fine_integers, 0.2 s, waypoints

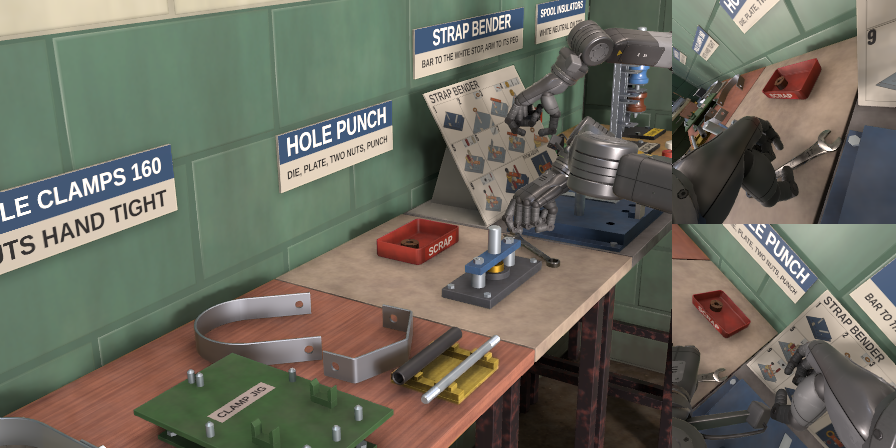R 530 -290 194, 0 0 -100, 100 0 0, 13, tips 17 27 106, 17 67 108, 6 44 74, -9 40 66, -21 39 59. L 506 -147 28, 5 4 -100, -79 -61 -7, 15, tips 18 -26 107, 17 -68 108, 6 -44 74, -10 -40 66, -21 -39 60. Base. Camera 250 1432 606, 37 -87 -33, -92 -38 -4
52983,-28965,19394,-22212,-22188,-47,1286,1696,2738,10647,1716,6691,10819,633,4356,7379,-940,3974,6552,-2082,3942,5927,50561,-14669,2824,-27624,13613,-412,1491,1756,-2587,10662,1727,-6803,10818,583,-4353,7386,-994,-3985,6594,-2149,-3939,5960,0,0,0

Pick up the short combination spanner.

52975,-28984,19329,-22210,-22183,-35,1238,1694,2746,10646,1691,6684,10816,633,4362,7320,-939,3967,6477,-2062,3943,5942,50539,-14654,2619,-27614,13614,-428,1512,1813,-2574,10652,1698,-6814,10810,579,-4361,7405,-995,-3990,6511,-2121,-3906,5928,-3,-21,-3
